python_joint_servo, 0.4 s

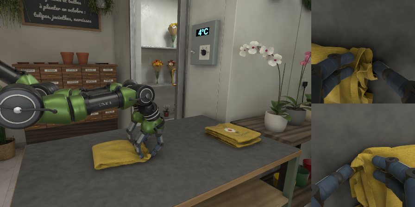R joints -15 53 43 -3 -67 -167, 750 -36 822, -20 4 -98, -98 -7 20, 28, tips 0 -24 146, 12 21 147, -12 21 147. L joints -11 48 52 -4 -72 -164, 744 83 822, -20 -7 -98, 98 4 -20, 27, tips 0 23 146, 12 -21 147, -12 -22 147. Torso joints 515. Base. Camera 571 -671 1166, 31 93 -22, 95 -32 1
right.servo_j([-0.259, 0.918, 0.756, -0.052, -1.174, -2.921])
right.gripper.move(0.028)
right.move_thumb(0.000, -0.024, 0.146)
right.move_index(0.012, 0.021, 0.147)
right.move_middle(-0.012, 0.021, 0.147)
left.servo_j([-0.196, 0.836, 0.911, -0.076, -1.249, -2.871])
left.gripper.move(0.027)
left.move_thumb(0.000, 0.023, 0.146)
left.move_index(0.012, -0.021, 0.147)
left.move_middle(-0.012, -0.022, 0.147)
torso.move(0.515)
base.move(0.000, 0.000, 0.000)

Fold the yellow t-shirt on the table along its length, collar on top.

right.servo_j([-0.255, 0.952, 0.691, -0.036, -1.193, -2.925])
right.gripper.move(0.013)
right.move_thumb(0.000, -0.015, 0.146)
right.move_index(0.012, 0.014, 0.147)
right.move_middle(-0.012, 0.014, 0.147)
left.servo_j([-0.195, 0.859, 0.866, -0.068, -1.275, -2.873])
left.gripper.move(0.010)
left.move_thumb(0.000, 0.014, 0.146)
left.move_index(0.012, -0.013, 0.147)
left.move_middle(-0.012, -0.013, 0.147)
